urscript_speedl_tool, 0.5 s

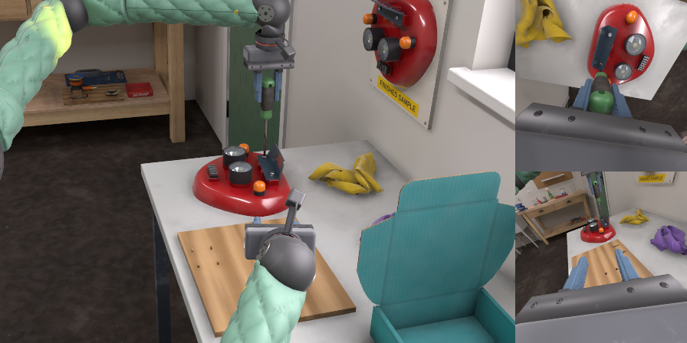R 53 645 1019, -4 26 96, 100 1 4, 50. L 44 608 1528, 0 100 0, -96 0 -27, 32. Camera 1608, 2 47 88, 100 -4 0

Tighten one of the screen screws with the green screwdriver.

speedl(in_tool([0.000, 0.000, 0.000, 0.00, 0.00, 0.00]), a=5) # right
rq_move(139) # right
speedl(in_tool([0.000, -0.001, 0.000, 0.00, -0.01, -1.12]), a=5) # left
rq_move(255) # left
